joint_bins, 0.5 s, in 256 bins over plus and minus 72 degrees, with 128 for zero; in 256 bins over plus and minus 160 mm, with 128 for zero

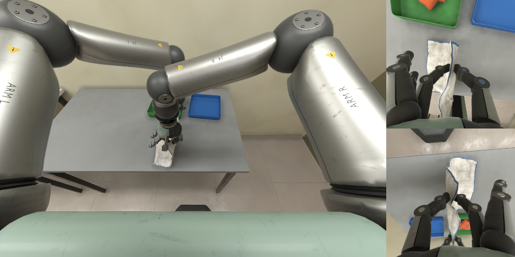R joints 108 -2 -106 103 -67 9 105, 428 97 197, 7 6 -100, -1 100 6, 0, tips 0 -8 145, 23 88 141, 0 4 148, -23 88 141. L joints 112 11 -124 85 -63 13 -108, 622 94 197, 17 8 -98, -1 -100 -8, 0, tips 0 13 145, 23 -78 145, 0 -4 148, -23 -77 145. Torso joints 776. Base. Head 0 53. Camera 130 1 694, 60 0 -80, 0 -100 0

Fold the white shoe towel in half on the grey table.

117 143 115 139 133 113 121 0 128 128 128 128 128 128 128 128 128 128 128 128 111 111 129 112 136 120 135 1 128 128 128 128 128 128 128 128 128 128 128 128 128 128 128 128 128 128
